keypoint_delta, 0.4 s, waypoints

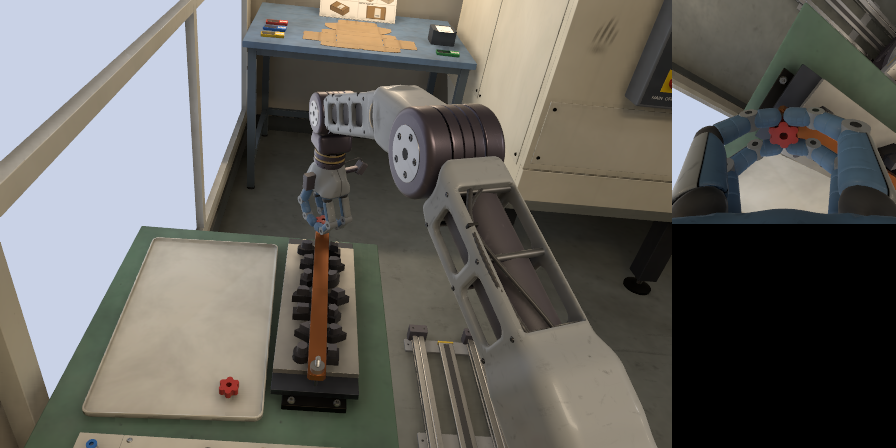R 35 626 914, 0 100 0, 57 0 -82, 2, tips 18 -10 129, 18 8 129, -18 9 129, -18 -9 129. Base. Camera 1518, 6 56 83, 100 -10 0

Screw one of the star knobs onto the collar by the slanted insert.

R499499501467501505534501494t500486502i500517500m500516501r500486501 B500500500
